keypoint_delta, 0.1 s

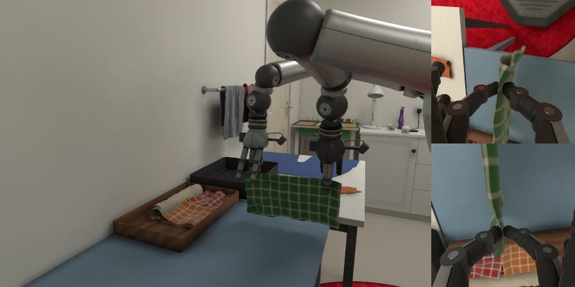R 125 281 930, -5 99 -9, -44 -11 -89, 0, tips 0 -10 145, 23 89 140, 0 7 147, -23 86 142. L 326 278 834, 10 97 21, -42 24 -87, 0, tips 0 8 146, 23 -78 145, 0 -9 148, -23 -77 145. Camera 448, 0 19 98, 100 0 0

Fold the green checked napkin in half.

R501504499500501503500501503t500513494i500500500m500481491r500501500 L499506497502499505502498505t500486493i500499500m500521490r500500500
